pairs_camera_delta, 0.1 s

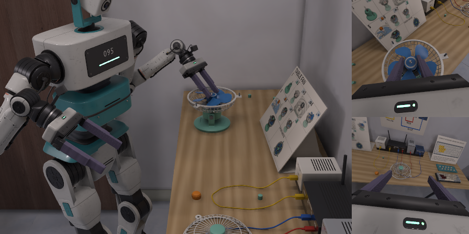R -179 102 1123, 84 54 6, -18 38 -91, 128. L 160 -107 1860, 58 80 -12, -65 37 -66, 46. Base. Camera 917, -5 -89 -45

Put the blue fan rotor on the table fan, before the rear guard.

R: position x=+0 y=+0 z=+0 | L: position x=+0 y=+2 z=+1 grip=-11 | base forward=+0 left=+0 turn_left=+0.0
